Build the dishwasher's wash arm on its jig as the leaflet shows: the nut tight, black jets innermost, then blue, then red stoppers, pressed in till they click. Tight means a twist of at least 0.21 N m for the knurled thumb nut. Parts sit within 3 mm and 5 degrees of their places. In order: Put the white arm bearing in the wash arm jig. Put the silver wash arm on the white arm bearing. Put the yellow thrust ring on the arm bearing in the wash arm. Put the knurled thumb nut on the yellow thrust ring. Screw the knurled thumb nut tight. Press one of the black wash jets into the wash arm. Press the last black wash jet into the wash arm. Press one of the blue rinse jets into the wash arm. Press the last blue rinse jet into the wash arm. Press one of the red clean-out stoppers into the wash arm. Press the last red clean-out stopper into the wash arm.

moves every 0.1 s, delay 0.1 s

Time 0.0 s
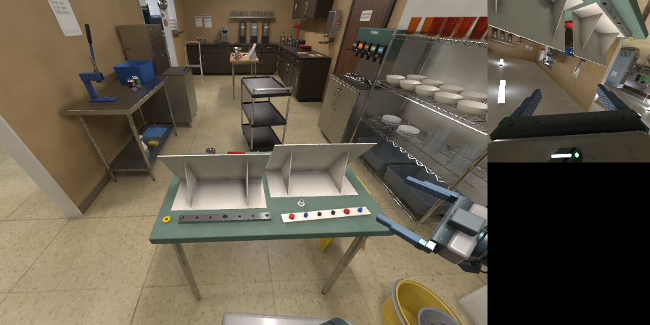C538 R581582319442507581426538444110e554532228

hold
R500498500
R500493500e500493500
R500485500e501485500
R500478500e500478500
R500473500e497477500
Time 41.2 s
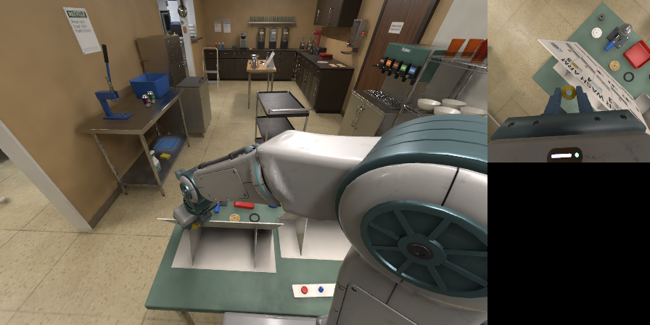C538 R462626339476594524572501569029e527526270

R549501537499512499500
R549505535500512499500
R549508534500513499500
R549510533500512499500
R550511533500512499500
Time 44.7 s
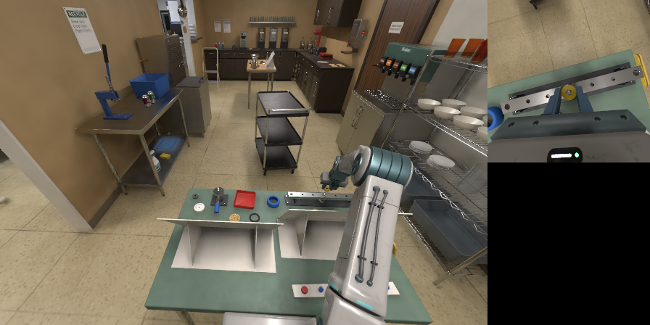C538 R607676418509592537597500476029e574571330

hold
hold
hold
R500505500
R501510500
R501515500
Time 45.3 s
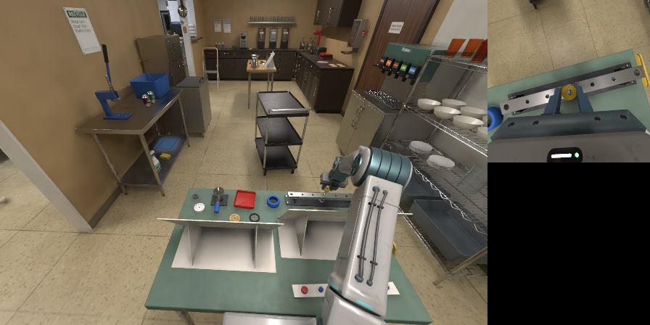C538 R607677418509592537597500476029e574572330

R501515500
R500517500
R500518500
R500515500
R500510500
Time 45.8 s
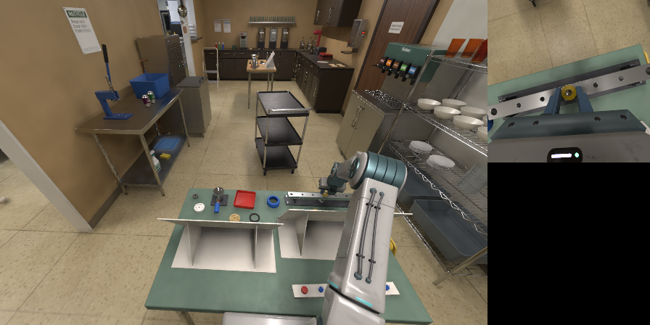C538 R608685418509592537597500476029e575576332

hold
hold
hold
R500503500499501500515
R500503500499501500513
hold
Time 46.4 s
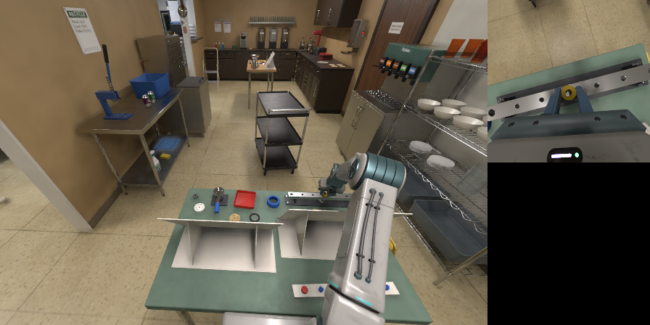C538 R608686419509592538597500475030e576577333

hold
R500498499
R499491500
R495483500500499500500
R482476502501498500500
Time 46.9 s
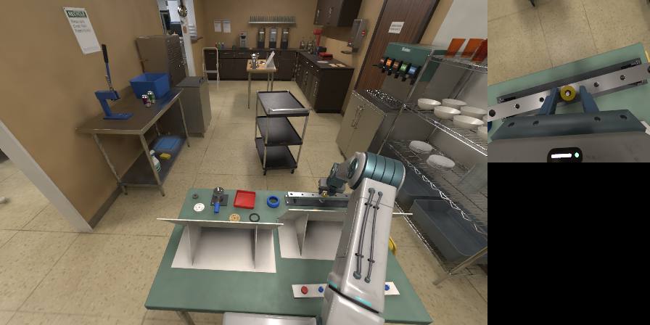C538 R607685419510592537597500475042e575577333

R466474504501497500500
R452479507501496500500
R444488508500495500500
R440495508500494500500
R439498508500494501500
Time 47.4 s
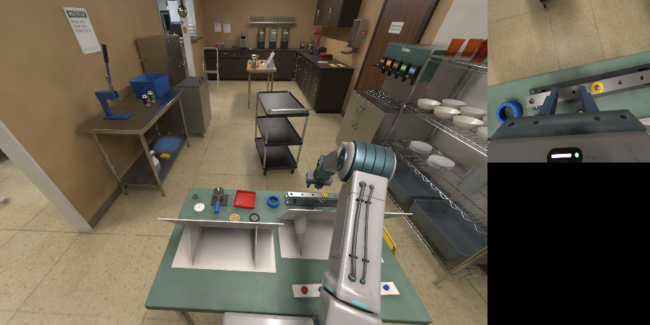C538 R587675422507592539598500481042e565568332

R439499508501494501500
R440500508501494501500
R440500508501494500500
R440500508501493500504
R440500508501493500500
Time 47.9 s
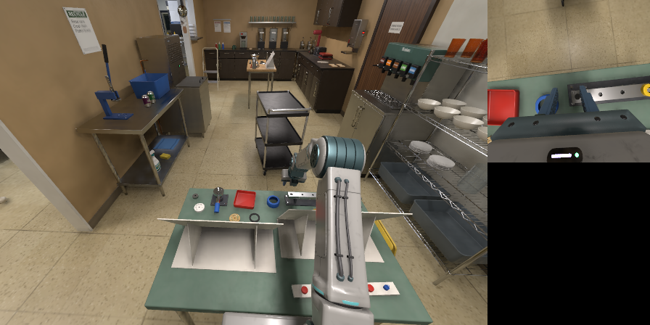C538 R557675427502591540600501492043e549566335

R440499508502493501500
R439499507502493501500
R440499507502493501500
R440499507501493500500
R440500506501494500500
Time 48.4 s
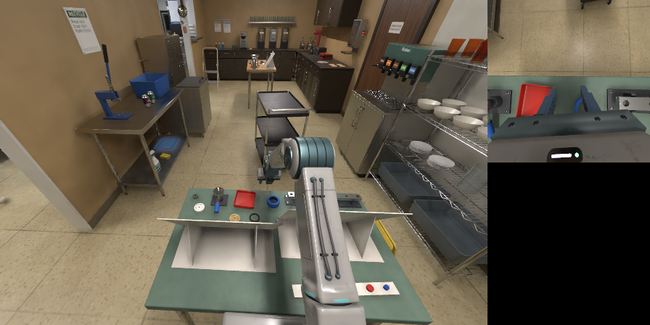C538 R526674431496590543600502504046e534567337

R439499505502494500500
R439500504502493501500
R440500503502493500500
R440501502502494500500
R439501501502494500500
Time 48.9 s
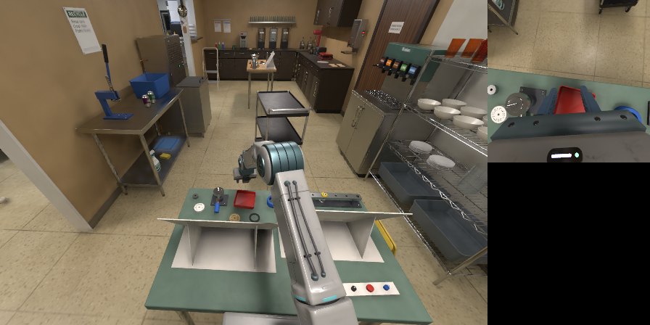C538 R496674434492589545599502516046e518571338

R439503500502494500500
R440504499502494500500
R440505497502495501500
R440506496502495501500
R441508495502495500500
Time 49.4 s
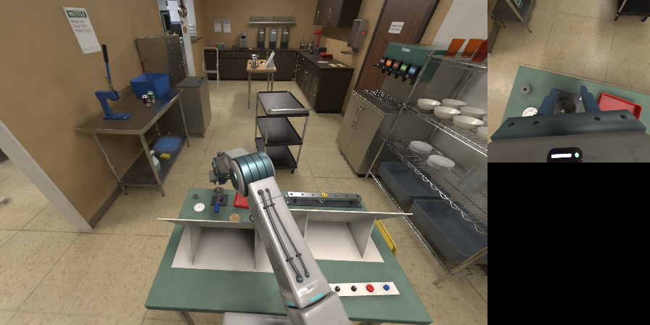C538 R465676435487588546597501525046e502578337

R442512495502495500500
R444516494502496500500
R449523494502496500500
R457527494502497500500
R473526496
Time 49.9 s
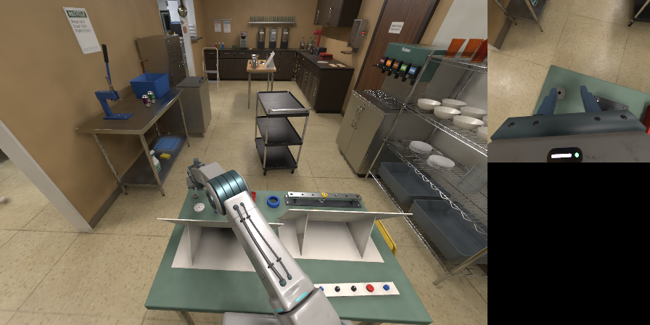C538 R437684433484586548594500533046e486593336

R486520498
R497513500
R499509500
R500505500
hold
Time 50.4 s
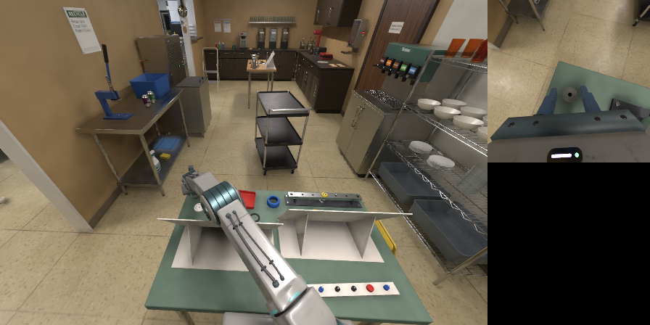C538 R432693432483586549594500533046e481603335

R501500500
hold
R500500500
R500500500
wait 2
R501506499
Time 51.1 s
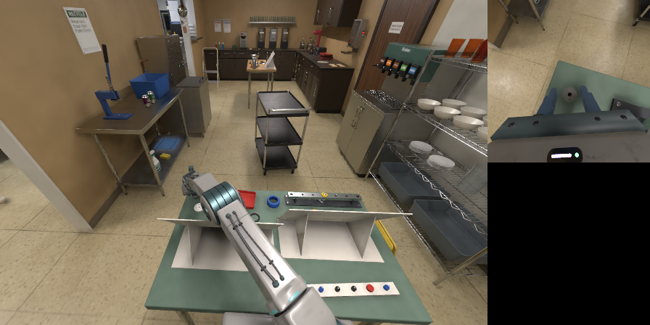C538 R432693432483586549594500533046e481603335

R501512498
R501514498
R501511500
R501506500
hold
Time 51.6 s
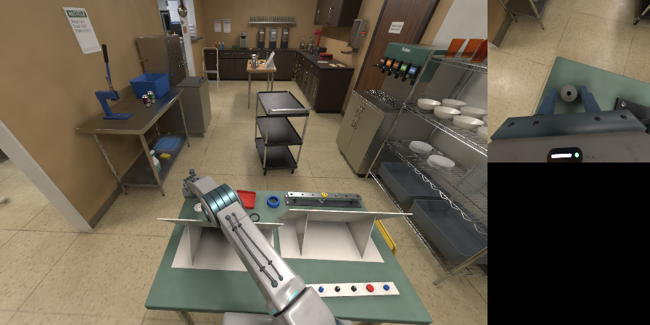C538 R432698432483586549594500533046e481606336

hold
R500499500500499500460
R500500500500499500460
R500500500500500500468
hold
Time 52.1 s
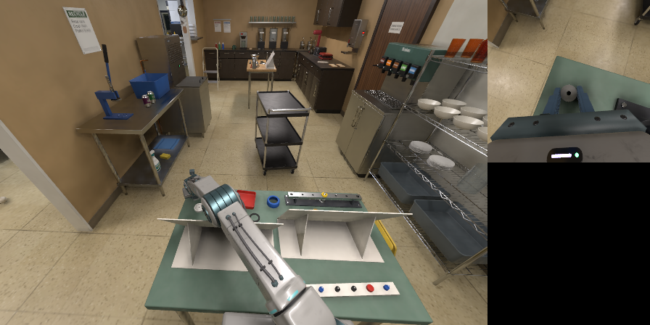C538 R432698432483586549594500534031e481606336

hold
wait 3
R501491500
R504481501
R515467504500501500500
R528461505499502500500
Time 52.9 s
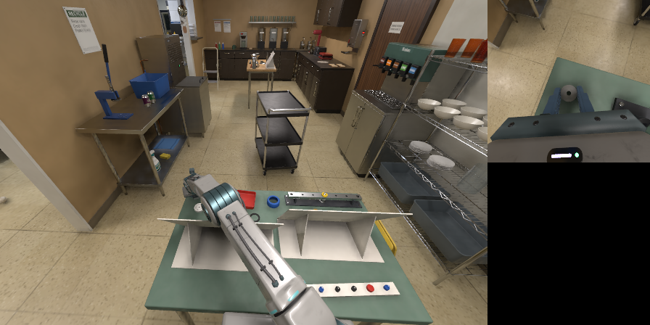C538 R433695432483586549594500534031e482603336

R541461508499503500500
R549467508499504500500
R554474509500505500500
R556477508499505500500
R558481506499506500500
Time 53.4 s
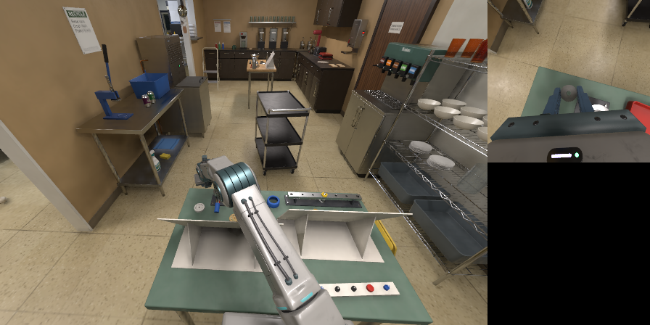C538 R453678435485586549596500528031e493585336

R559484505499506499500
R559487503500507499500
R560488501500507500500
R561490498499508500500
R561492496499508500500
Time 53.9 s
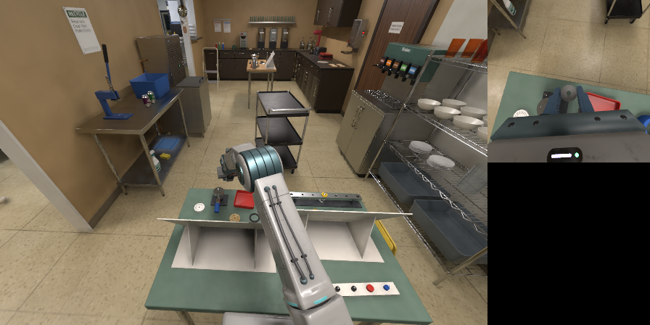C538 R483671436491586550598500518031e507572336

R560494494499509499500
R560496492500509499500
R561496491500509500500
R561497491500508500500
R561497491500508500500
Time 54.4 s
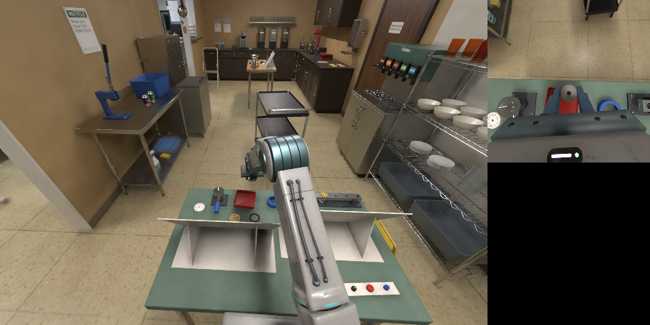C538 R513668432499587550600500503031e520563333

R560498491500507500500
R560498490500507500500
R561498491500507499500
R561498491501506499500
R561498493501505500500
